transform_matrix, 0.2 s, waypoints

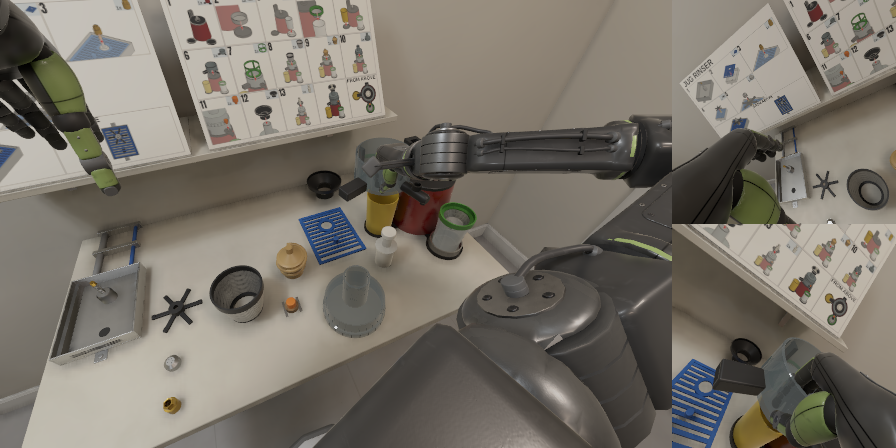R 393 -447 227, 24 -9 -97, 87 -42 25, 0, tips 16 37 124, 21 53 126, 4 48 124, -12 47 122, -28 51 110. L 426 -24 455, 0 0 -100, -100 0 0, 96, tips 15 12 123, 21 -106 124, 4 -106 125, -13 -107 122, -28 -104 102. Base. Head -40 46. Camera 83 -55 605, 53 -45 -72, -64 -77 0
right matrix: 0.430 0.871 0.237 0.393 0.903 -0.420 -0.092 -0.447 0.020 0.254 -0.967 0.227; gripper: 0.000; thumb: 0.016 0.037 0.124; index: 0.021 0.053 0.126; middle: 0.004 0.048 0.124; ring: -0.012 0.047 0.122; little: -0.028 0.051 0.110
left matrix: 0.001 -1.000 -0.004 0.426 -1.000 -0.001 0.001 -0.024 -0.001 0.004 -1.000 0.455; gripper: 0.096; thumb: 0.015 0.012 0.123; index: 0.021 -0.106 0.124; middle: 0.004 -0.106 0.125; ring: -0.013 -0.107 0.122; little: -0.028 -0.104 0.102
base: 0.000 0.000 0.000
head: -0.698 0.798

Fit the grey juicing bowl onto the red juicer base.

right matrix: 0.536 0.813 0.227 0.375 0.844 -0.522 -0.123 -0.491 0.019 0.257 -0.966 0.245; thumb: 0.016 0.061 0.114; index: 0.020 0.039 0.120; middle: 0.004 0.045 0.122; ring: -0.012 0.044 0.120; little: -0.028 0.050 0.109
left matrix: 0.001 -1.000 -0.003 0.426 -1.000 -0.001 -0.001 -0.024 0.001 0.003 -1.000 0.455
